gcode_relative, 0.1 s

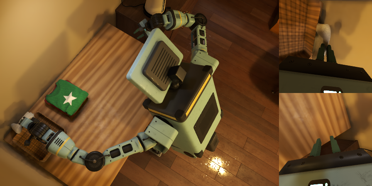R 543 -282 147, 49 20 -85, 87 -18 46, 30. L 733 584 128, 78 8 -62, 61 6 79, 9. Base. Camera 123 558 1412, 13 -36 -92, -83 -55 10

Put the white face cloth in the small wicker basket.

T2 G91 G1 X-5.0 Y0.5 Z-2.9 A0.2 B0.9 C-0.1 S5.8
